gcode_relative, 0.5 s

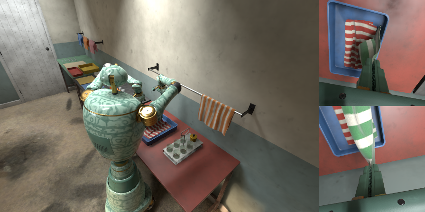R 574 -112 297, 12 -6 -99, 44 90 0, 2. L 353 2 304, 12 -5 -99, 43 90 1, 2. Base. Camera -661 -631 1084, 76 34 -55, 42 -91 2

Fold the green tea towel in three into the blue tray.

T1 G91 G1 X-14.6 Y-28.1 Z-29.7 A0.0 B0.0 C0.0 S5.5
T2 G91 G1 X-13.6 Y-29.3 Z-30.9 A0.0 B0.0 C0.0 S0.0
